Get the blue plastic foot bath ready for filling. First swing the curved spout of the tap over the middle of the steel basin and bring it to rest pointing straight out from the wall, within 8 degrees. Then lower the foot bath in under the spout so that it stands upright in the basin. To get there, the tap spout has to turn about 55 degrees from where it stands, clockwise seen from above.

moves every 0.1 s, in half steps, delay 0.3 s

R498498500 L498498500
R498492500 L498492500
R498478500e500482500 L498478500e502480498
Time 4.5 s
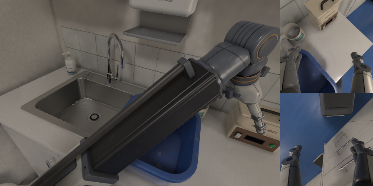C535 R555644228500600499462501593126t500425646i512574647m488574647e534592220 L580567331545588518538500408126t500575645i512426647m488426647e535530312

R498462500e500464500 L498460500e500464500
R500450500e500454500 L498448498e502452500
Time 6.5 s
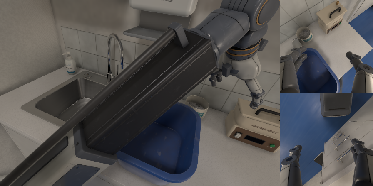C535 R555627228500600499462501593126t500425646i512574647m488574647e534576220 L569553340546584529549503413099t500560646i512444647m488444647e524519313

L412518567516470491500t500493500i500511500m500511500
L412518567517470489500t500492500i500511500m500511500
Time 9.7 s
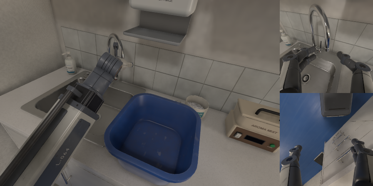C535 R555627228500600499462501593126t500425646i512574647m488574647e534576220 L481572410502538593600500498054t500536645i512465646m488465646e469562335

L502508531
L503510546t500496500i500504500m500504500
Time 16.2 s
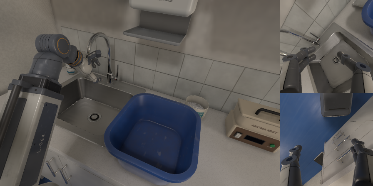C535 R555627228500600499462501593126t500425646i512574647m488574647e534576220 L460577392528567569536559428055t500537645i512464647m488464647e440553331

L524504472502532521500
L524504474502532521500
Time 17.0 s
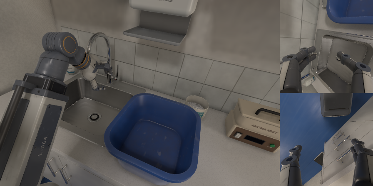C535 R555627228500600499462501593126t500425646i512574647m488574647e534576220 L470579381535575557482564426055t500537645i512464647m488464647e445551329

L517506477505534517500
L517506477505534517500
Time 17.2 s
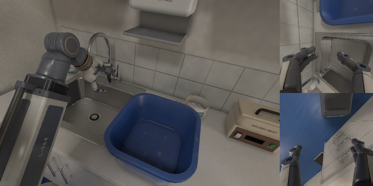C535 R555627228500600499462501593126t500425646i512574647m488574647e534576220 L472580378536577554469564430055t500537645i512464647m488464647e446551328

L517504477503534515500
L517506477503534513500
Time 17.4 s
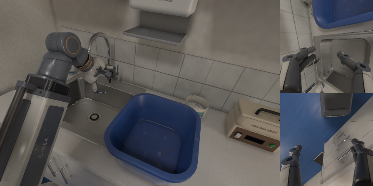C535 R555627228500600499462501593126t500425646i512574647m488574647e534576220 L475581376537578550456562435055t500537645i512464647m488464647e447550328

L515506479505534513500
L513506478505534513500
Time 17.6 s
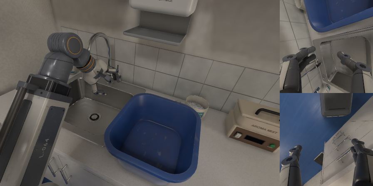C535 R555627228500600499462501593126t500425646i512574647m488574647e534576220 L476582373538580547445560442055t500537645i512464647m488464647e448550328

L513506478505536513500
L512506480506536511500
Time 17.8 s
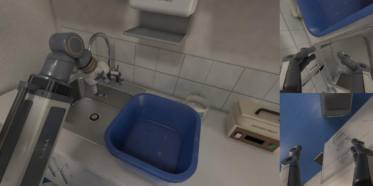C535 R555627228500600499462501593126t500425646i512574647m488574647e534576220 L478583371540581543435558451055t500537645i512464647m488464647e449550327

L512506482506536511500
L510506482506536511500
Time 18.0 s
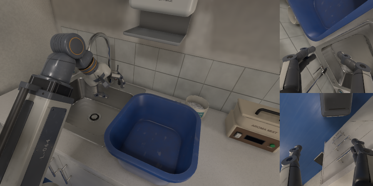C535 R555627228500600499462501593126t500425646i512574647m488574647e534576220 L480583369541582540427556461055t500537645i512464647m488464647e450550327

L510506480506536509500
L508508481506536509500
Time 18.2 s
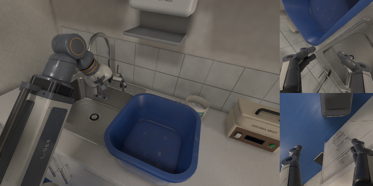C535 R555627228500600499462501593126t500425646i512574647m488574647e534576220 L481584367542583536420553472055t500537645i512464647m488464647e450551327

L508508483506536509500
L508506483507536508500
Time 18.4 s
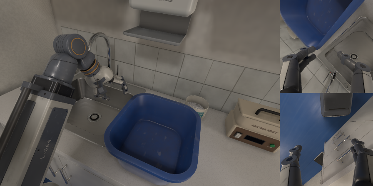C535 R555627228500600499462501593126t500425646i512574647m488574647e534576220 L483586364544584531414549488055t500537645i512464647m488464647e451551328

L508504483507536508500
L508504483507536508500
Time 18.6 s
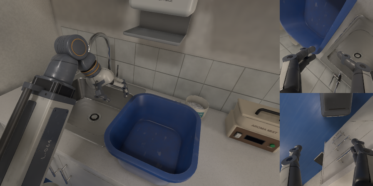C535 R555627228500600499462501593126t500425646i512574647m488574647e534576220 L484587362545585527411546500055t500537645i512464647m488464647e451552328

L509504486507536508500
L509504488507536508500
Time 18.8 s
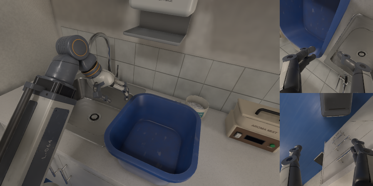C535 R555627228500600499462501593126t500425646i512574647m488574647e534576220 L485587361546586524411544513055t500537645i512464647m488464647e451552328

L506502489505532505500
L506500491503524505500
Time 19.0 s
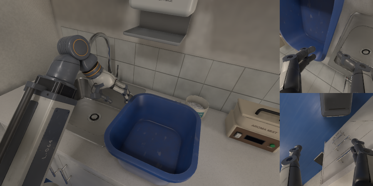C535 R555627228500600499462501593126t500425646i512574647m488574647e534576220 L486588359546587520412540526055t500537645i512464647m488464647e452552329

L503500495503516505500
L503500497502510502500
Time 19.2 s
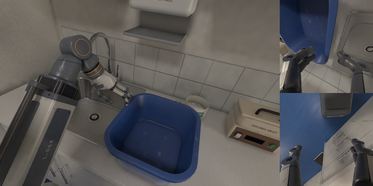C535 R555627228500600499462501593126t500425646i512574647m488574647e534576220 L487589358546587516415538538055t500537645i512464647m488464647e453552330

L500498498500506500500
L498498498500502500500
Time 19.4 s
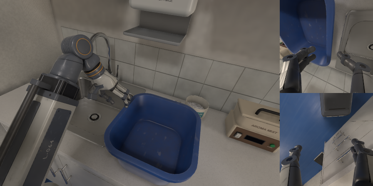C535 R555627228500600499462501593126t500425646i512574647m488574647e534576220 L487589357546588514417536542055t500537645i512464647m488464647e453552331

hold
hold
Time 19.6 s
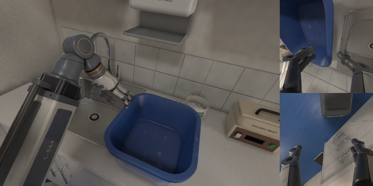C535 R555627228500600499462501593126t500425646i512574647m488574647e534576220 L487589357546588513418536545055t500537645i512464647m488464647e453552331

L502504502498500500500
L505514507494502501500
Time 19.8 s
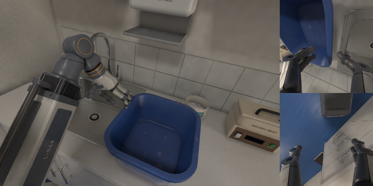C535 R555627228500600499462501593126t500425646i512574647m488574647e534576220 L487589357546588513418536546055t500537645i512464647m488464647e453552331

L510530510487502503500
L512546511483502505500
